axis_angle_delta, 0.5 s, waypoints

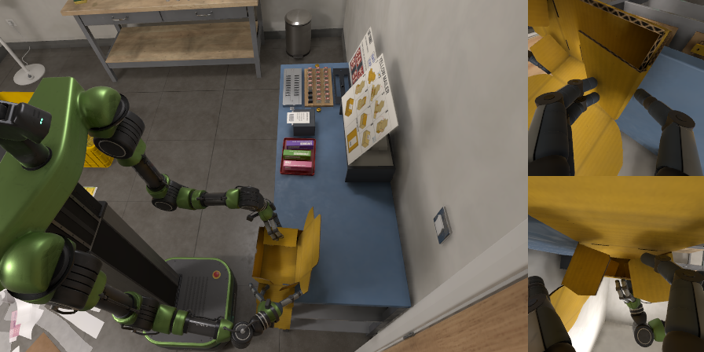R 539 -80 841, 18 86 -47, -98 10 -20, 126, tips 0 -104 127, 12 42 147, -12 103 128. L 543 135 876, 45 -45 -77, 1 87 -50, 50, tips 0 35 145, 12 -34 147, -12 -31 147. Base. Camera 620 -424 2155, -10 54 -83, 100 4 -9

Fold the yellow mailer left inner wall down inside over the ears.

right position: 0.1 2.8 -0.4; rotation: 0.63 0.76 0.11 2.6; thumb: 0.0 0.0 0.0; index: 0.0 0.2 0.0; middle: 0.0 0.0 0.1
left position: 0.1 0.1 -0.1; rotation: -0.87 -0.48 -0.09 0.4; gripper: 4.8; thumb: 0.0 -0.1 0.0; index: 0.0 0.2 0.0; middle: 0.0 0.1 0.0
base: 0.0 0.0 0.0
